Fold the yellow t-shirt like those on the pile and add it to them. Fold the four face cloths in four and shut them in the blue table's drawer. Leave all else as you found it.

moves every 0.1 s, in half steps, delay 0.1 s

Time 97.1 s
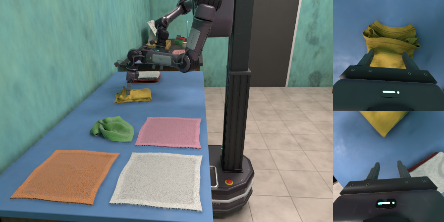C524 R480600647481594471416500555051e532508725 L438620597478597496488501599082e524569554

Le502504487
L503498496
L498504496500500500503e499500494
L491516496501500497500e495498503
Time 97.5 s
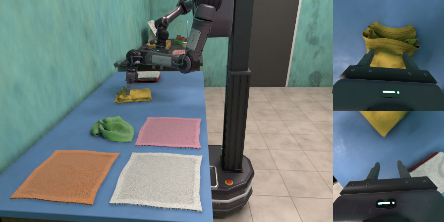C524 R481600647481594471416500555051e532509725 L437621597478597497488501599082e525570552

L486520494502498495500
L484514495502500495500
L482510496502500495500
L482508496502500495500
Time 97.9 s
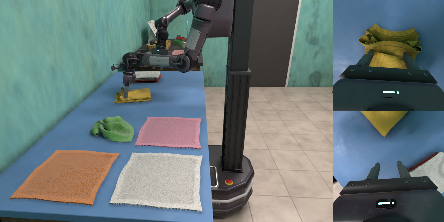C524 R480600647481594471416500555051e532509725 L433625596482598497488501599085e522568555

L482508496500500496500
L481508494500500496500
L486508494502500495500
hold
